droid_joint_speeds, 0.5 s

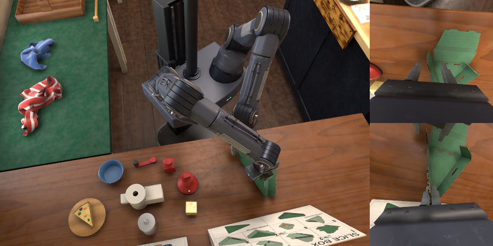R joints -1 45 13 83 -28 58 36, 542 -124 118, 2 10 -99, 18 98 10, 3. L joints -42 52 -4 105 -37 25 42, 411 -84 57, 23 -13 -97, 49 87 0, 51. Torso joints 530. Base. Camera 669 -533 1116, -42 28 -86, 60 80 -3

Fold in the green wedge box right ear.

[0.00, 0.00, 0.00, 0.00, 0.00, 0.00, 0.00, 1.00, 0.16, -0.01, -0.03, 0.05, -0.04, -0.08, -0.12, 0.54, 0.000, 0.000, 0.000, 0.000]
